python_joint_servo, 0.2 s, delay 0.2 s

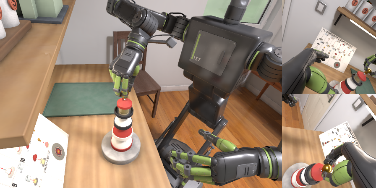R joints 106 35 -94 112 -109 69 -120, 486 -53 310, 2 -2 -100, 92 38 1, 18, tips 15 28 124, 24 59 125, 6 63 125, -10 43 56, -22 41 51. L joints 66 79 -75 112 140 -21 15, 475 200 307, -1 -93 -37, -100 1 0, 96, tips 15 12 123, 21 -106 124, 4 -106 125, -13 -107 122, -28 -104 102. Torso joints 474. Base. Camera 756 286 625, -57 -57 -59, -76 64 12
right.servo_j([1.842, 0.611, -1.648, 1.958, -1.910, 1.210, -2.096])
right.gripper.move(0.018)
right.move_thumb(0.015, 0.028, 0.124)
right.move_index(0.024, 0.059, 0.125)
right.move_middle(0.006, 0.063, 0.125)
right.move_ring(-0.010, 0.043, 0.056)
right.move_little(-0.022, 0.041, 0.051)
left.servo_j([1.153, 1.379, -1.317, 1.955, 2.437, -0.368, 0.267])
left.gripper.move(0.096)
left.move_thumb(0.015, 0.012, 0.123)
left.move_index(0.021, -0.106, 0.124)
left.move_middle(0.004, -0.106, 0.125)
left.move_ring(-0.013, -0.107, 0.122)
left.move_little(-0.028, -0.104, 0.102)
torso.move(0.474)
base.move(0.000, 0.000, 0.000)

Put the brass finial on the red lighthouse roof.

right.servo_j([1.828, 0.611, -1.657, 1.961, -1.930, 1.201, -2.088])
right.gripper.move(0.004)
right.move_thumb(0.016, 0.040, 0.121)
right.move_index(0.024, 0.054, 0.124)
right.move_middle(0.006, 0.056, 0.123)
right.move_ring(-0.010, 0.043, 0.055)
right.move_little(-0.021, 0.041, 0.052)
left.servo_j([1.153, 1.377, -1.316, 1.952, 2.438, -0.370, 0.266])
